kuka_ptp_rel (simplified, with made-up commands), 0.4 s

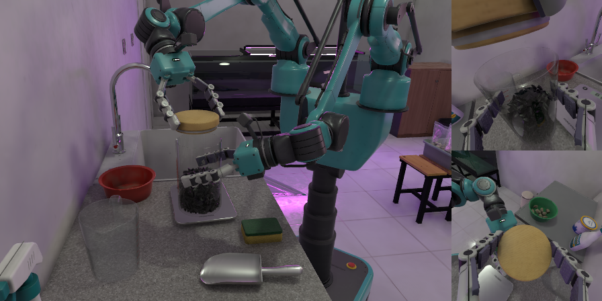R joints 1 55 108 46 79 100, 791 -13 327, 21 71 -68, 96 -28 0, 97. L joints 1 68 137 68 68 98, 788 -30 203, 39 -85 -34, -91 -41 0, 97. Torso joints 324. Camera 1319 446 540, -75 -55 -38, -59 80 1

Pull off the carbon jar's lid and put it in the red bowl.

R: PTP_REL {A1 5.51, A2 -6.32, A3 5.05, A4 -6.37, A5 -2.72, A6 5.37}
R: GRIP(87.7)
L: PTP_REL {A1 -4.78, A2 -1.27, A3 10.46, A4 0.18, A5 -0.19, A6 0.07}
L: GRIP(87.6)
